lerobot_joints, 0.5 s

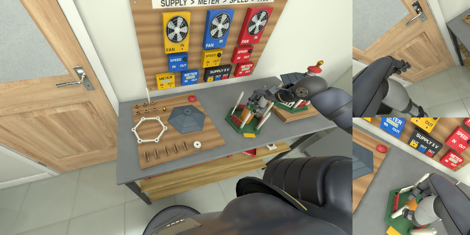R joints 112 119 -109 119 75 -58 23, 364 -522 165, 5 13 -99, 96 -28 1, 10, tips 16 29 125, 15 65 126, 6 44 67, -10 41 59, -22 40 54. L joints 90 87 -64 131 82 -83 44, 420 340 312, 0 0 -100, -100 0 0, 96, tips 15 12 123, 21 -106 124, 4 -106 125, -13 -107 122, -28 -104 102. Torso joints 709. Base. Camera 120 -32 597, 60 -27 -76, -41 -91 0
{"right_j1.pos": 111.9, "right_j2.pos": 118.5, "right_j3.pos": -109.2, "right_j4.pos": 119.3, "right_j5.pos": 75.1, "right_j6.pos": -57.6, "right_j7.pos": 22.8, "right_grip.pos": 10, "right_thumb_x.pos": 15.6, "right_thumb_y.pos": 29.4, "right_thumb_z.pos": 124.6, "right_index_x.pos": 15.2, "right_index_y.pos": 64.7, "right_index_z.pos": 125.8, "right_middle_x.pos": 6.1, "right_middle_y.pos": 43.8, "right_middle_z.pos": 67.0, "right_ring_x.pos": -10.1, "right_ring_y.pos": 41.4, "right_ring_z.pos": 59.5, "right_little_x.pos": -21.7, "right_little_y.pos": 40.3, "right_little_z.pos": 54.1, "left_j1.pos": 90.5, "left_j2.pos": 87.2, "left_j3.pos": -64.2, "left_j4.pos": 131.0, "left_j5.pos": 81.7, "left_j6.pos": -83.1, "left_j7.pos": 43.9, "left_grip.pos": 100, "left_thumb_x.pos": 15.1, "left_thumb_y.pos": 12.0, "left_thumb_z.pos": 123.1, "left_index_x.pos": 21.1, "left_index_y.pos": -105.7, "left_index_z.pos": 124.2, "left_middle_x.pos": 4.0, "left_middle_y.pos": -106.3, "left_middle_z.pos": 125.3, "left_ring_x.pos": -12.5, "left_ring_y.pos": -106.8, "left_ring_z.pos": 121.6, "left_little_x.pos": -28.1, "left_little_y.pos": -104.4, "left_little_z.pos": 102.2, "t1.pos": 708.8, "forward.pos": 0.0, "left.pos": 0.0, "turn_left.pos": 0.0}

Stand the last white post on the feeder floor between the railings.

{"right_j1.pos": 112.8, "right_j2.pos": 99.9, "right_j3.pos": -113.8, "right_j4.pos": 123.6, "right_j5.pos": 60.5, "right_j6.pos": -62.0, "right_j7.pos": 57.6, "right_grip.pos": 15, "right_thumb_x.pos": 15.7, "right_thumb_y.pos": 26.5, "right_thumb_z.pos": 124.6, "right_index_x.pos": 15.5, "right_index_y.pos": 67.4, "right_index_z.pos": 125.8, "right_middle_x.pos": 6.1, "right_middle_y.pos": 43.8, "right_middle_z.pos": 71.1, "right_ring_x.pos": -10.0, "right_ring_y.pos": 40.4, "right_ring_z.pos": 65.7, "right_little_x.pos": -21.9, "right_little_y.pos": 40.2, "right_little_z.pos": 57.2, "left_j1.pos": 90.6, "left_j2.pos": 87.2, "left_j3.pos": -64.1, "left_j4.pos": 130.9, "left_j5.pos": 81.9, "left_j6.pos": -83.2, "left_j7.pos": 43.9, "left_grip.pos": 100, "left_thumb_x.pos": 15.1, "left_thumb_y.pos": 12.0, "left_thumb_z.pos": 123.1, "left_index_x.pos": 21.1, "left_index_y.pos": -105.7, "left_index_z.pos": 124.2, "left_middle_x.pos": 4.0, "left_middle_y.pos": -106.3, "left_middle_z.pos": 125.3, "left_ring_x.pos": -12.5, "left_ring_y.pos": -106.8, "left_ring_z.pos": 121.6, "left_little_x.pos": -28.1, "left_little_y.pos": -104.4, "left_little_z.pos": 102.2, "t1.pos": 707.5, "forward.pos": -0.2, "left.pos": 0.0, "turn_left.pos": 0.0}
